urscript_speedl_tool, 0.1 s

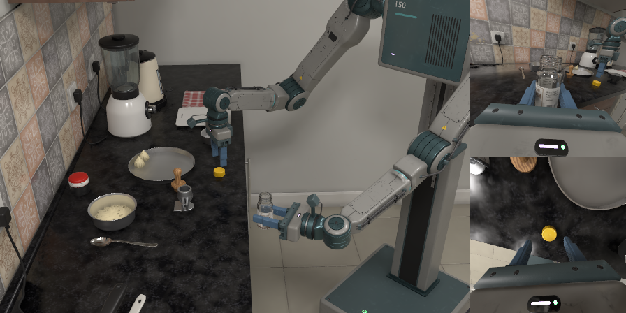R -68 893 1550, 0 100 0, -39 1 92, 65. L 56 856 1180, -91 0 41, 41 0 91, 41. Camera 961, -1 50 87, 100 2 0

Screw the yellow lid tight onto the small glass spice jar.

speedl(in_tool([-0.005, 0.002, 0.003, 0.00, 0.00, 0.00]), a=5) # right
rq_move(104) # right
speedl(in_tool([0.000, 0.000, 0.000, 0.00, 0.00, 0.00]), a=5) # left
rq_move(183) # left
